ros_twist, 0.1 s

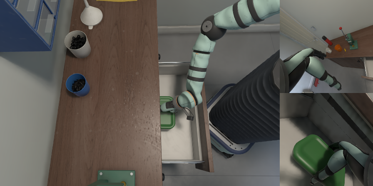R 422 -346 644, 3 5 -100, 70 -71 -1, 81, tips 14 -13 102, 18 93 101, 4 93 105. L 467 -27 1311, 0 0 -100, -100 0 0, 81, tips 13 10 103, 18 -89 104, 3 -90 105. Camera 637 -266 1590, -20 -25 -95, -71 70 -4

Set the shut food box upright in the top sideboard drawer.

right_twist: {linear: {x: -0.001, y: -0.004, z: -0.013}, angular: {x: 0.00, y: 0.00, z: 0.00}}
right_gripper: {position: 0.078}
right_thumb: {thumb_x: 0.000, thumb_y: 0.000, thumb_z: 0.000}
right_index: {index_x: 0.000, index_y: 0.000, index_z: 0.000}
right_middle: {middle_x: 0.000, middle_y: 0.000, middle_z: 0.000}
left_twist: {linear: {x: 0.000, y: 0.000, z: 0.000}, angular: {x: 0.00, y: 0.00, z: 0.00}}
left_gripper: {position: 0.081}
left_thumb: {thumb_x: 0.000, thumb_y: 0.000, thumb_z: 0.000}
left_index: {index_x: 0.000, index_y: 0.000, index_z: 0.000}
left_middle: {middle_x: 0.000, middle_y: 0.000, middle_z: 0.000}
